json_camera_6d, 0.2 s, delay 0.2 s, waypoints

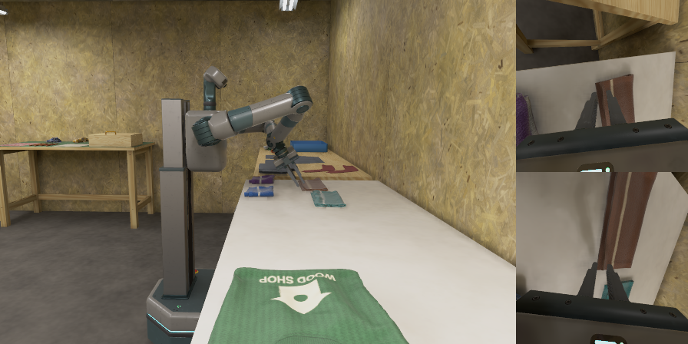R 220 56 1946, 52 84 12, 85 -52 -10, 22. L 227 20 2166, 52 84 13, 85 -51 -10, 22. Base. Camera 1206, 0 -99 -16
{"right": {"position": [0.220, 0.056, 1.946], "rotation": [0.020, -0.157, 0.987, 0.851, -0.515, -0.099], "gripper": 0.022}, "left": {"position": [0.227, 0.020, 2.166], "rotation": [0.017, -0.160, 0.987, 0.852, -0.515, -0.098], "gripper": 0.022}, "base": [0.000, 0.000, 0.000]}

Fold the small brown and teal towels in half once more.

{"right": {"position": [0.224, 0.037, 1.929], "rotation": [-0.055, -0.118, 0.991, 0.880, -0.475, -0.007], "gripper": 0.033}, "left": {"position": [0.230, -0.001, 2.155], "rotation": [-0.062, -0.121, 0.991, 0.880, -0.474, -0.003], "gripper": 0.035}, "base": [0.000, -0.001, 0.000]}
